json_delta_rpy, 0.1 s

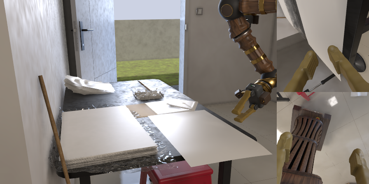R 337 -109 261, 0 1 -100, 0 -100 -1, 100. L 289 269 50, 38 78 -49, -21 -44 -87, 20. Camera 176 1110 345, 50 -83 -26, -86 -51 -2

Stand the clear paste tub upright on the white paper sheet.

{"right": {"position": {"x": -2.2, "y": -14.6, "z": -0.4}}, "left": {"position": {"x": 18.2, "y": -9.8, "z": 9.1}, "rotation": {"roll": -2.2, "pitch": -0.4, "yaw": -2.0}}}
